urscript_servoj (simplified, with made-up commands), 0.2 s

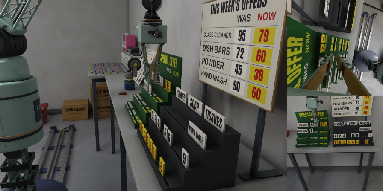R joints 21 33 109 0 38 -110, 702 -250 1035, 0 1 -100, -100 1 0, 20. Torso joints 166. Camera 430 -1290 1245, 21 94 -26, 98 -22 0
servoj([0.3586, 0.5763, 1.8974, 0.0080, 0.6719, -1.9273])
rq_move(226)
set_torso([0.166])

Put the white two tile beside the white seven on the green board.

servoj([0.4316, 0.5990, 1.8735, -0.0056, 0.6721, -1.9885])
